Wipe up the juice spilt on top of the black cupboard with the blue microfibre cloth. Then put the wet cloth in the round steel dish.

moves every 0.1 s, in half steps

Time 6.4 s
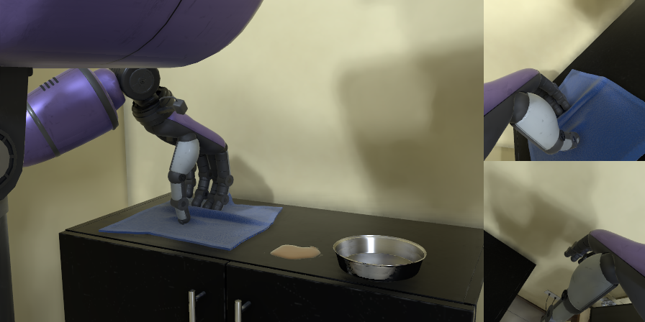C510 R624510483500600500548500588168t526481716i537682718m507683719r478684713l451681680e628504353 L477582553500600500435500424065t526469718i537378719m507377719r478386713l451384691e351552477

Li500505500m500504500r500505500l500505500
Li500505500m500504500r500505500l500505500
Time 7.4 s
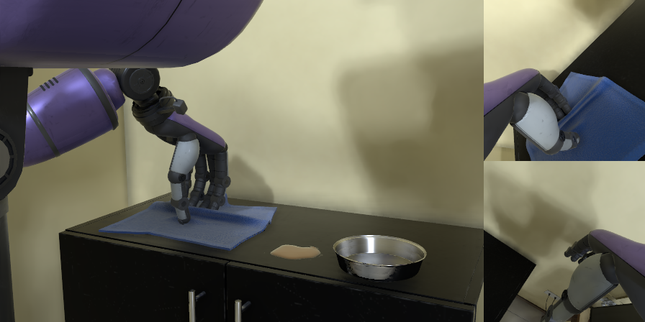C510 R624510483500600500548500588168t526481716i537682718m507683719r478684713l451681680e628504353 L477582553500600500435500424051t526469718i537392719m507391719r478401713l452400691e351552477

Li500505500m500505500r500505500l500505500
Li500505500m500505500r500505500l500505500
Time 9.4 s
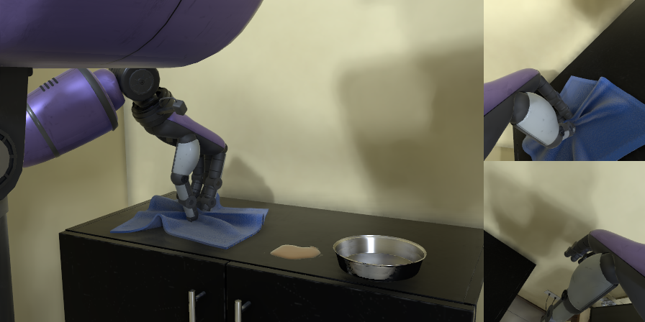C510 R624510483500600500548500588168t526481716i537682718m507683719r478684713l451681680e628504353 L477583553500600500435500424002t526444716i535415718m508416717r478412713l451408691e351552477

Lt504467490
L498508499
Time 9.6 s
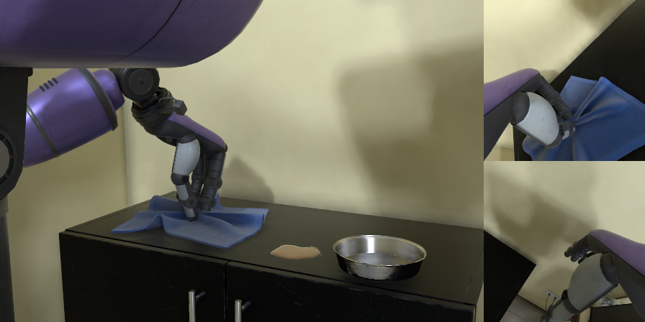C510 R624510483500600500548500588168t526481716i537682718m507683719r478684713l451681680e628504353 L477583553500600500435500424002t526443716i535414719m508416717r478412713l451408691e351552477

L498496499
L499480496t504467489
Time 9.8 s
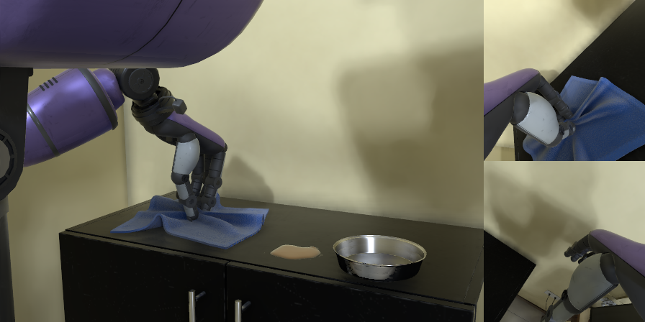C510 R624511483500600500548500588168t526481716i537682718m507683719r478684713l451681680e628504353 L477582553500600500435500424002t526442716i535413719m508415718r478412713l451408691e351552477

L504454493500502500500i500519492
R499496496 L511430485500504500500
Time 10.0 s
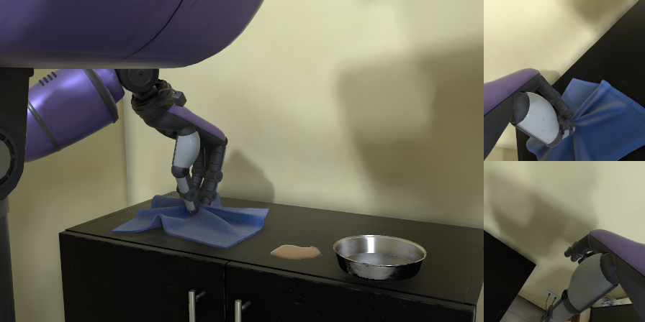C510 R624511483500600500548500588168t526481716i537682718m507683719r478684713l451681680e628504353 L477577552500600500434500425002t527442716i536413719m508415718r478412713l451408691e352551478

L517408477500508500500
L523396474500508502500
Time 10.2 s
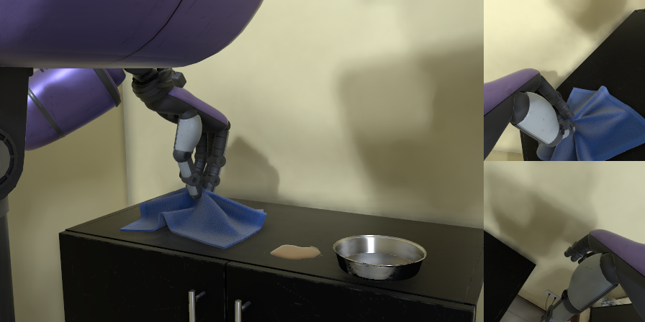C510 R624510483500600500548500588168t526481716i537682718m507683719r478684713l451681680e628504353 L479567550501600501432501427002t527442716i537413719m508415718r478412713l451408691e354549481

L524390472500508502500
L527392467499510502500
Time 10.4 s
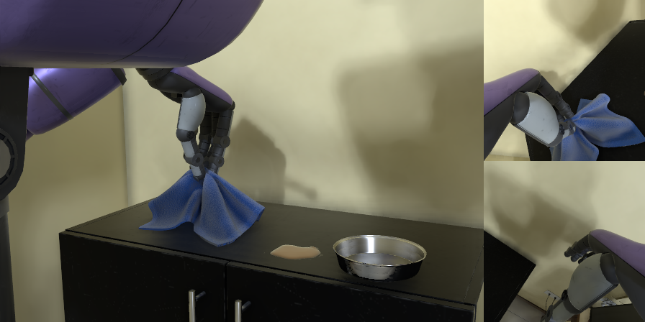C510 R624510483500600500548500588168t526481716i537682718m507683719r478684713l451681680e628504353 L482556547501600501430501428002t527442716i537413719m508415718r478412713l451408691e358546485

L535400457498512500500
L545410448496512501500
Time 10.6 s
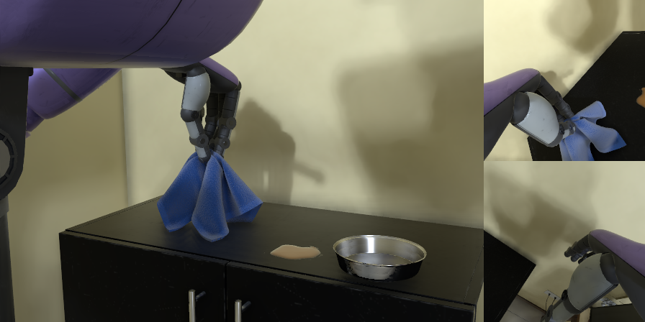C510 R624510483500600500548500588168t526481716i537682718m507683719r478684713l451681680e628504353 L486546542501600501428501431001t527442716i537413719m508415718r478412713l451408691e363542489

L556428435499516502500
L566444425499520502500
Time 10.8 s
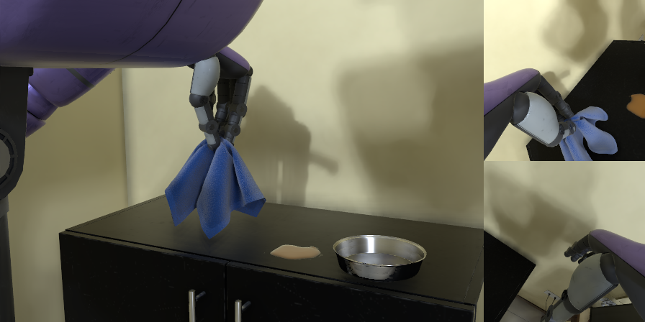C510 R624510483500600500548500588168t526481716i537682718m507683719r478684713l451681680e628504353 L492539535500600501423501436001t528442716i537413719m508415718r478412713l451408691e370539492

L571466417498522500500
L572480415498522500500
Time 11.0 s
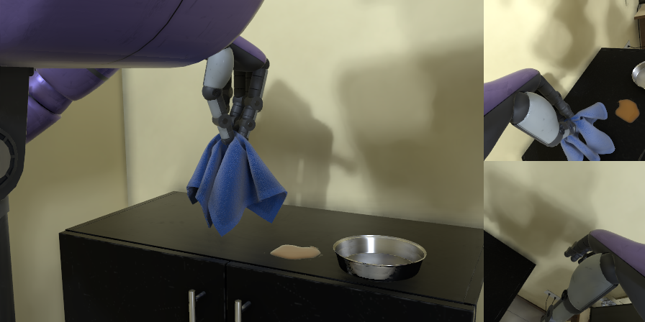C510 R624510483500600500548500588168t526481716i537682718m507683719r478684713l451681680e628504353 L500536527500600501419500442001t528442716i537413719m508415718r478412713l451408691e378538492

L572492415498520500500
L574498414500520498500e554492495
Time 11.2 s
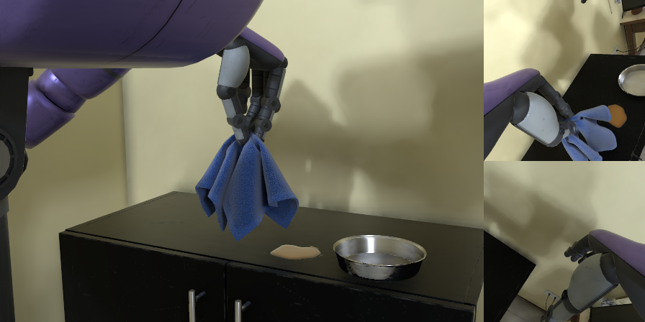C510 R624510483500600500548500588168t526481716i537682718m507683719r478684713l451681680e628504353 L506536520499600501416499446001t528442716i537413719m508416718r478412713l451408691e385537492

L572510415499520496500e529482510
L565528421497520497500e521490503
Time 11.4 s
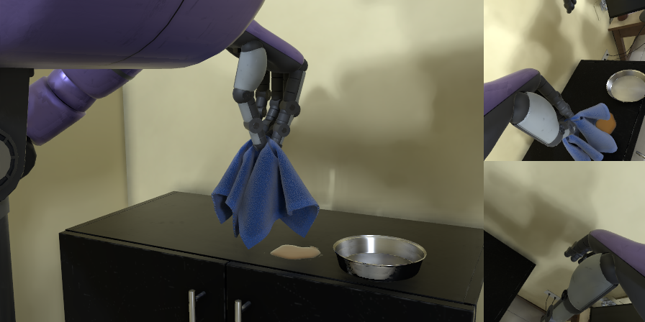C510 R624510483500600500548500588168t526481716i537682718m507683719r478684713l451681680e628504353 L516537509498600502411499454001t528442716i537413719m508416718r478412713l451408691e389535493

L553552436497516497500
L540574451497512497500
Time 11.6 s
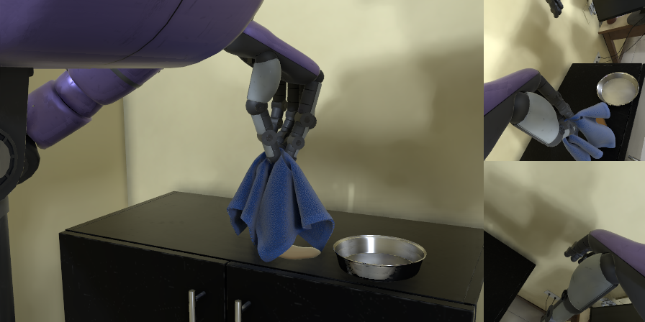C510 R624510483500600500548500588168t526481716i537682718m507683719r478684713l451681680e628504353 L521544503498600501409498459001t528442716i537413719m508416718r478412713l451408691e391535491

L524590470
L510596483497504495500
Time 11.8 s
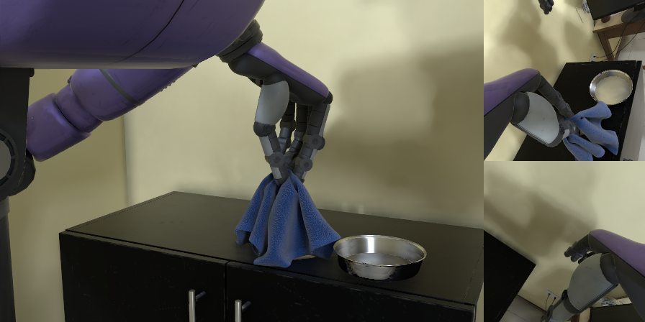C510 R624510483500600500548500588168t526481716i537682718m507683719r478684713l451681680e628504353 L524554500498600501408498461001t528442716i537413719m508416718r478412713l451408691e391539488

L504600489499504494500
L500594492499504494500
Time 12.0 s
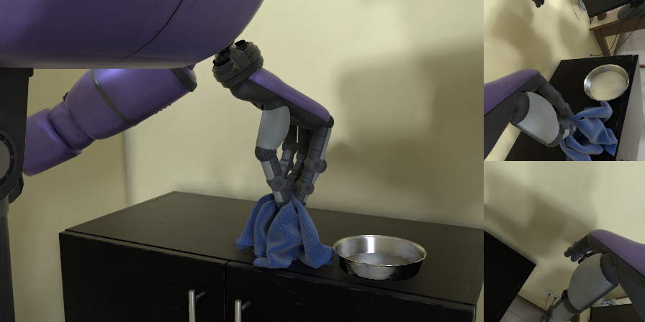C510 R624510483500600500548500588168t526481716i537682718m507683719r478684713l451681680e628504353 L524564499498600500407499463001t528441716i537413719m508416718r478412713l451408691e387544484

L501578494
L499562496
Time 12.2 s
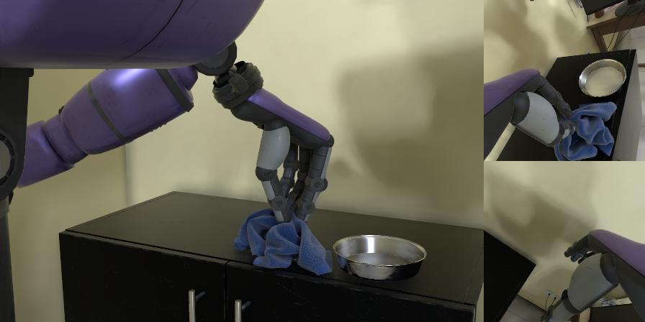C510 R624510483500600500548500588168t526481716i537682718m507683719r478684713l451681680e628504353 L525572499499600499407499463001t528441716i537413719m508416718r478412713l451408691e384547481

L497546497501500498500
L496532499
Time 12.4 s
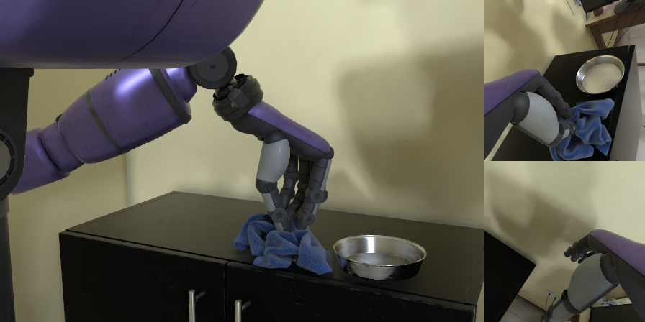C510 R624510483500600500548500588168t526481716i537682718m507683719r478684713l451681680e628504353 L525577499499600500407499464001t528441716i537413719m508416718r478412713l451408691e382549480

L496516501
hold
